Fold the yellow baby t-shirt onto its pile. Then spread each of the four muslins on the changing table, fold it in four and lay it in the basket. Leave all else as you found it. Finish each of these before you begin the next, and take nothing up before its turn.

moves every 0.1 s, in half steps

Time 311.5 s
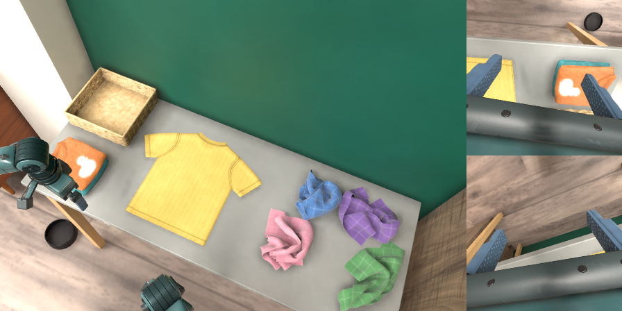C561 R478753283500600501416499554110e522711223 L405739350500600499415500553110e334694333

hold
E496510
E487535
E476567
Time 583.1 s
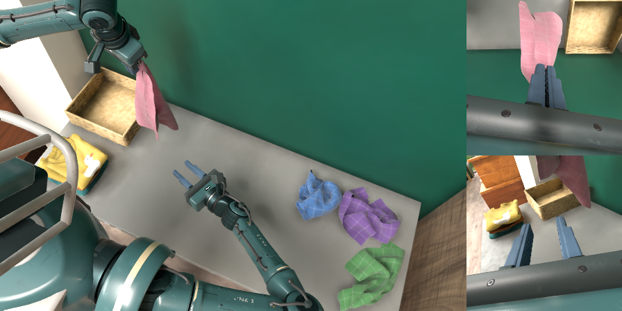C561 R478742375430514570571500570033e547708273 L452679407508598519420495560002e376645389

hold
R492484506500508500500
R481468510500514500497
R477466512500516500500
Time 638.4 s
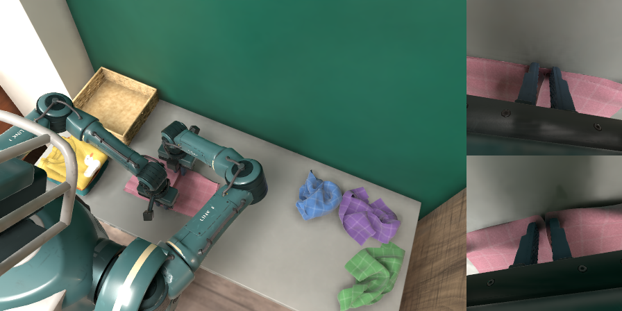C561 R474783392499600497593500462017e521697343 L461784362501600502408500538016e398711396

hold
R502506499498500501494 L498504501498500501495
hold
L500506500
hold
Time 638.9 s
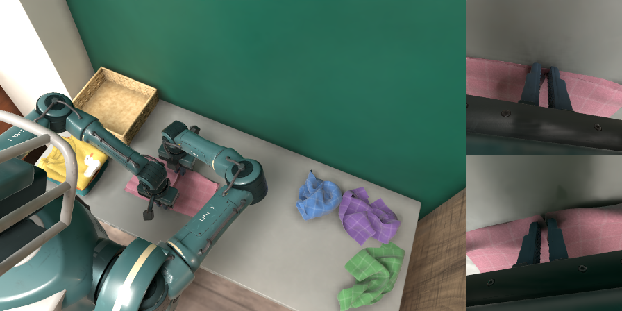C561 R474783392498600497593500462012e521697343 L461784363500600502408500538012e398711396

hold
R502506499500500500497 L500506500500500500497
hold
hold
hold
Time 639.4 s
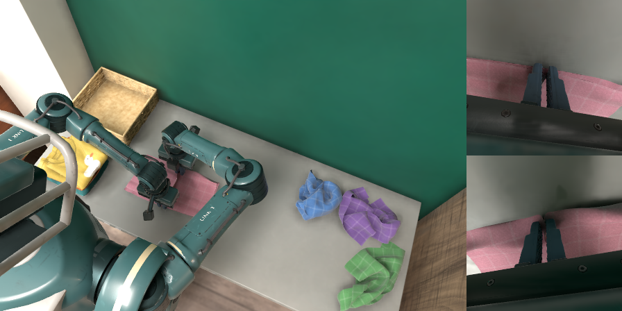C561 R474783392498600497593501462008e521697343 L461784363500600502408500538008e398711396

R502506499498500501497 L498506501500500500497
hold
R500506500500500500505 L500506500500500500505
hold
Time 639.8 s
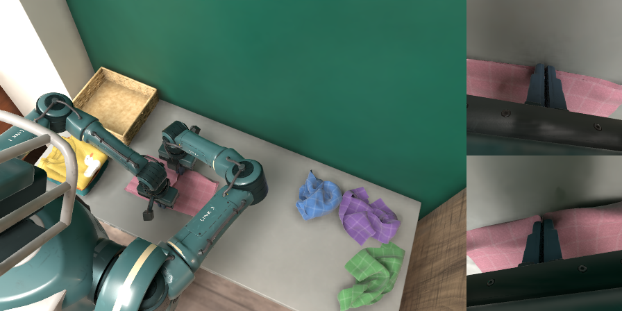C561 R474783392498600497593501462004e521697343 L461784362501600502408500538004e398711396

R502506499499500498495 L498506501498500501495
hold
hold
hold
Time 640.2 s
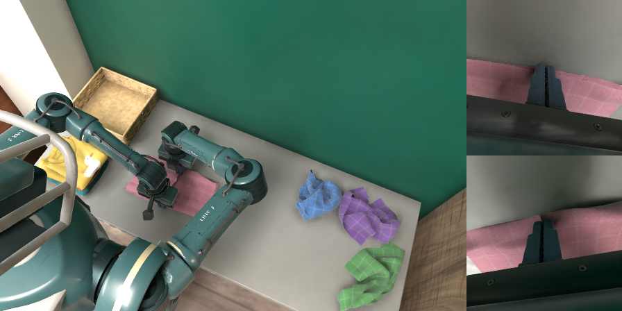C561 R474783392499600497593500462002e521697343 L461784363501600502408500538002e398711396

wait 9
R502492499 L500492500
R502480499 L500478500
R500470500 L500468500
R498470501e504476498 L498470501
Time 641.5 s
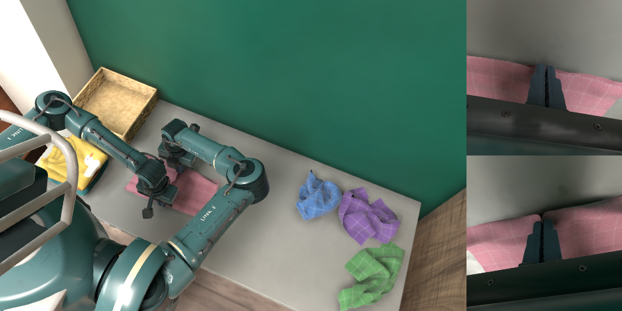C561 R474779392499600497593500462002e521695343 L461780363500600501408500538002e397709397

R500480500 L500482500e500482504
R500494500 L500494500e503488501
hold
hold
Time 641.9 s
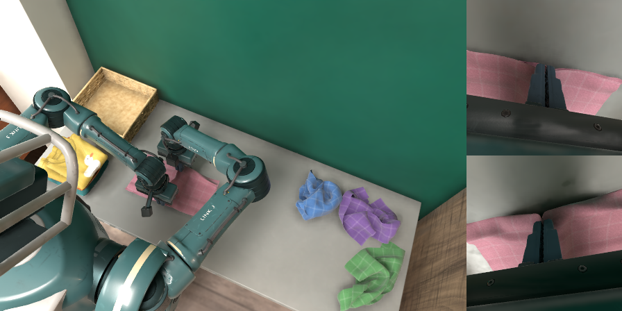C561 R474776392499600497593500462002e521692343 L461778363500600501408500538002e397707398

R500500500
R500498500 L500498500
R500482500 L500482500
R500462500 L500462500
R500450500 L500450500
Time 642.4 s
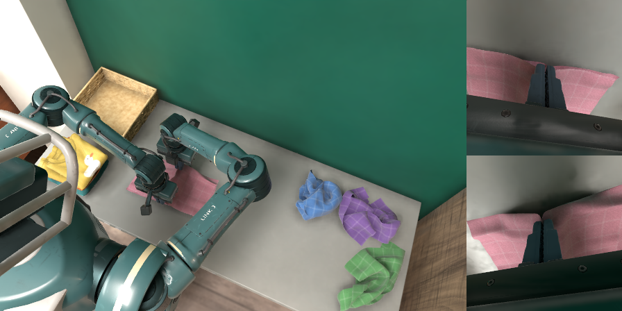C561 R474772392499600497593500462002e522690342 L461774363501600501408500538002e397705398

R500450500 L499450498
R500466500 L500468500
L498488501
hold
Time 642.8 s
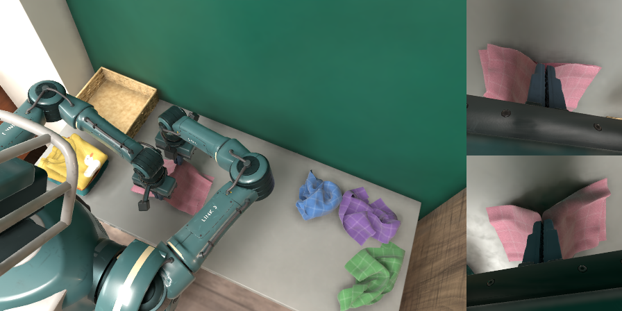C561 R474765392499600497593500462002e523686341 L461767363500600501408500538002e397701399

hold
R500522500 L502522499
R500544500 L503544501
R500548500 L503546501
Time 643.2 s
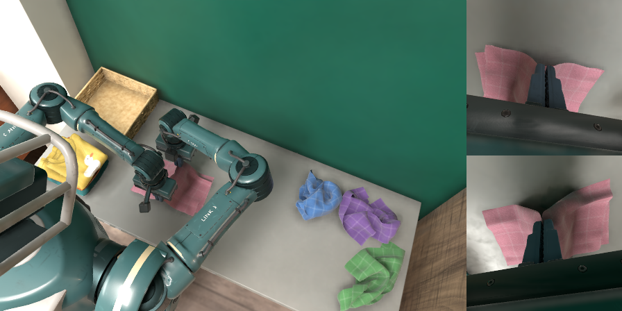C561 R474770392499600497593500462002e522689342 L461771363500600501408500538002e397704398

R500536500 L503536501502500499510
R500522500 L502524499502500499505
R500514500 L503516501500500500512
R500510500 L503510501
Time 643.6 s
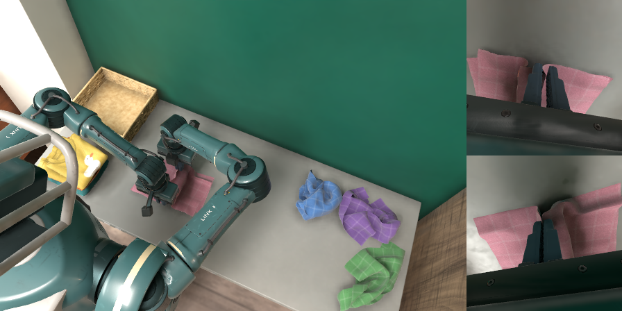C561 R474775392499600497593500462002e522692343 L462777363500600502408500538012e398707397

R500510500 L503508501500500500520
R500508500 L503506501
R500506500 L503506501500500500528
R500504500
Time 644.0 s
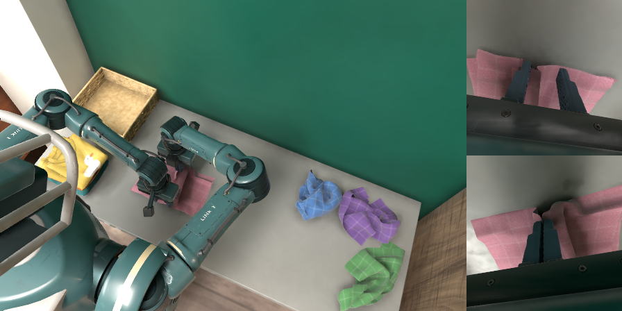C561 R474777392499600497593500462002e521693343 L462778363500600502408500538040e398708397

L501502502
L501502502
hold
hold
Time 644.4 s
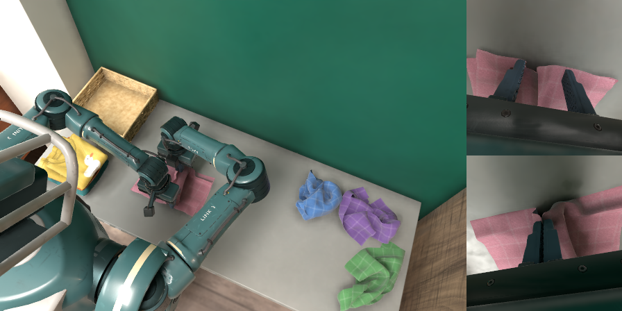C561 R474777392499600497593500462002e521693343 L462779363500600502408500538052e398708397

hold
R500482500 L500494500
R500462500 L500490500500500500503
R500454500 L500488500
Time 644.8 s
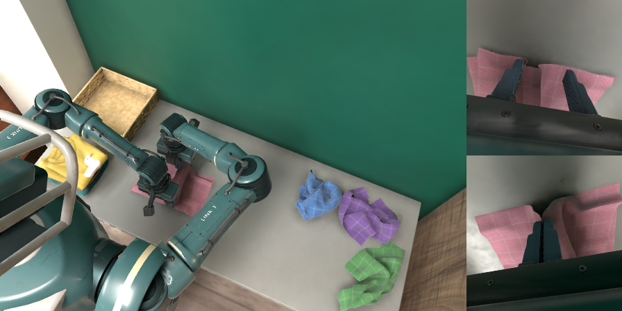C561 R474772392499600497593500462002e522691342 L463778363500600502408500538055e398708397

R500456500 L499488498e499490503
R501454502 L500488500e499490503
R500458500 L500490500e499490503
R500474500 L500494500
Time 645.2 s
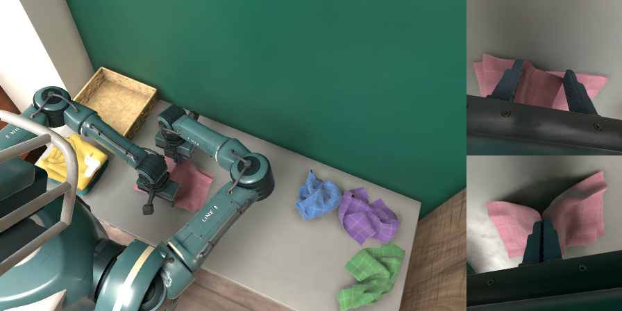C561 R474763392499600497593500462002e523686341 L462775363501600502408500538055e398706397

R500492500
hold
hold
R500500500
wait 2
L494498507502500499515
L488496514506500498525
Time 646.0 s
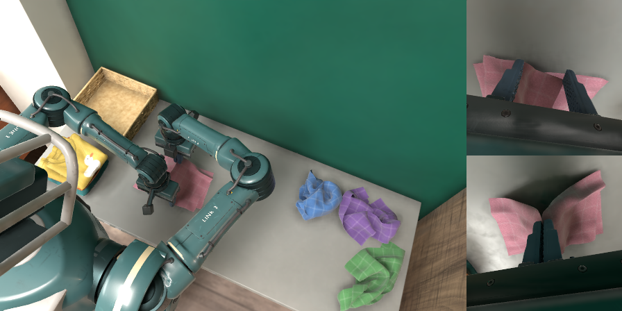C561 R474763392499600497593500462002e523686341 L462775364501600502408500538057e398705398

L485496517507500497500
L489498515506500498518
L493498514506500498500
L497500512506500498500
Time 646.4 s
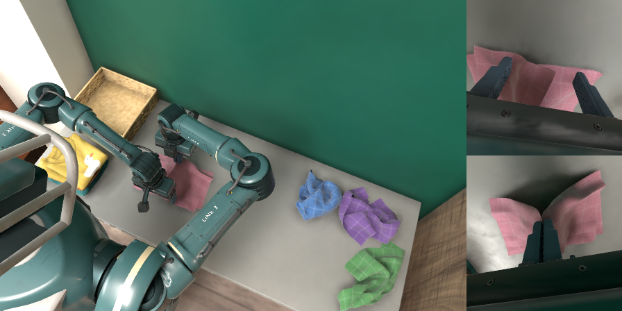C561 R474763392499600497593500462002e523686341 L460774367503600507408500538084e395704399

L501508513
L504518514504500498500
L505528513504500498500
L505532513504500498500
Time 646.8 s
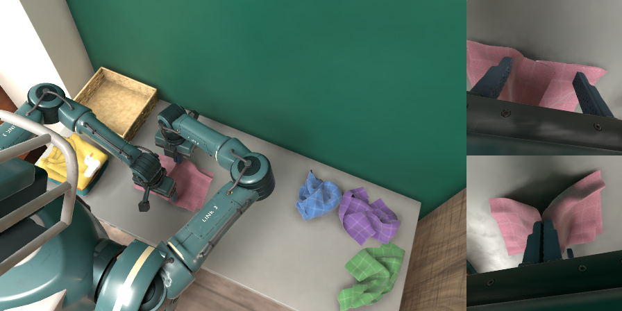C561 R474763392499600497593500462002e523686341 L460778370504599510408500538084e394705399

L505528511
L503522507502500499500
hold
hold
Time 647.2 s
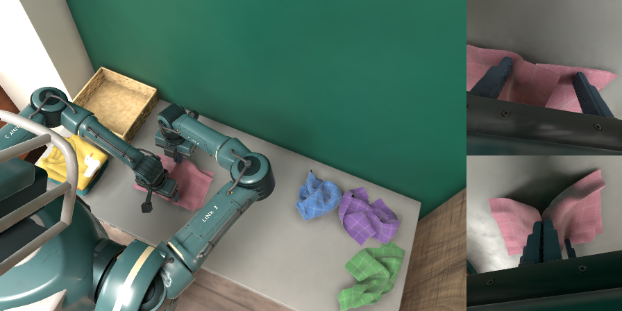C561 R474763392499600497593500462002e523686341 L461783371504599511408500538084e395708398

L500500500
L500500500500500500497
L502500499
hold
hold
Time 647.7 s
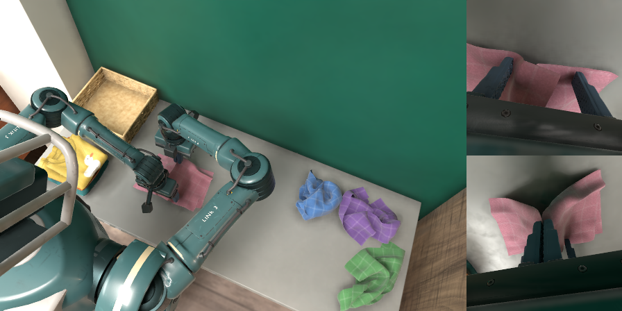C561 R474763392499600497593500462002e523686341 L461783371504599511408500538081e395708398

L500500500500500500492
L502500499
L502500499500500500490
L504500498500500500490
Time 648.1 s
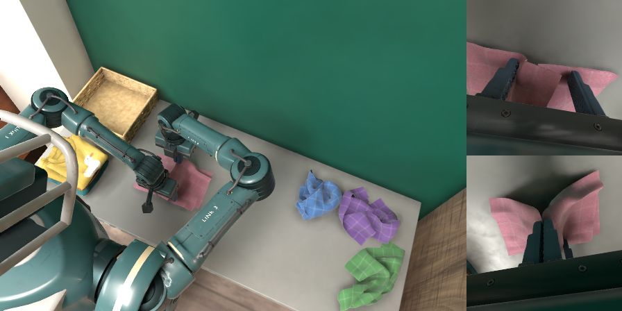C561 R474763392499600497593500462002e523686341 L461783371504599511408500538065e395708398

L504500498500500500490
L505500496
L505500496500500500487
L506500498
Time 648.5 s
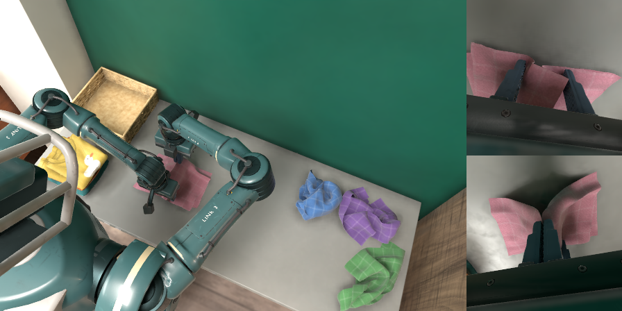C561 R474763392499600497593500462002e523686341 L462783371504599511408500538046e396708398

L504500498499500498490
L504500498499500498490
L504500498500500500490
L506500498500500500490
